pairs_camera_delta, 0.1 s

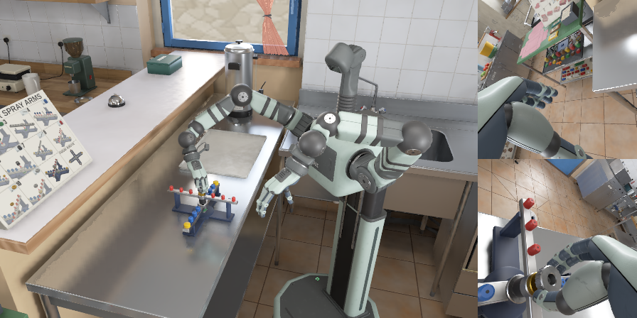R -148 116 1592, 0 87 49, 47 43 -77, 30, tips 13 17 105, 20 59 105, 5 60 105, -8 34 55. L 100 128 1106, 0 87 49, 90 -21 38, 81, tips 13 10 103, 18 -89 104, 3 -89 105, -11 -90 102. Base. Camera 1005, 0 -87 -49

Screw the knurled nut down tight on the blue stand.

R: position x=+1 y=+0 z=+0 rotation rx=+0.1 ry=+0.3 rz=+0.0 grip=-2 thumb thumb_x=-1 thumb_y=+1 thumb_z=-1 index index_x=+0 index_y=-4 index_z=+0 middle middle_x=+0 middle_y=-2 middle_z=+0 ring ring_x=+0 ring_y=+0 ring_z=+0 | L: position x=+2 y=+0 z=+0 rotation rx=+0.0 ry=-0.1 rz=+0.1 | base forward=+0 left=+0 turn_left=+0.0
